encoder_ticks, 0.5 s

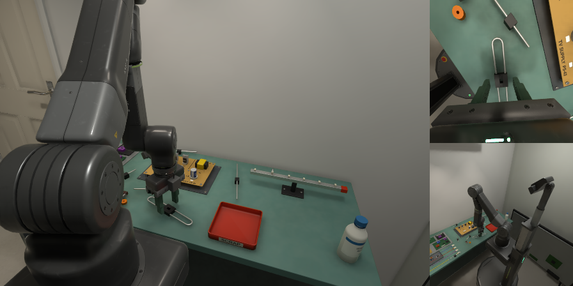R joints -18 57 119 1 4 -54, 372 34 27, 0 0 -100, 95 -32 0, 50. Torso joints 453. Base. Camera -127 -263 549, 84 26 -47, 30 -95 3
1841,2695,3406,2056,2090,1435,50,453,0,0,2048

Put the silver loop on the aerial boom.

1841,2722,3400,2060,2069,1430,50,453,0,0,2048
